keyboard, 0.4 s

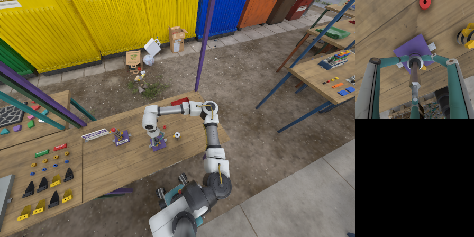R -164 886 334, 0 100 -1, 79 0 -61, 36, tips 0 -23 198, 20 14 199, -22 14 199. Camera 952, 0 86 52, 100 0 0

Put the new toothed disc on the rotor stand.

> f1 x15 thumb 0 -5 2 index 6 4 3 middle -7 4 3
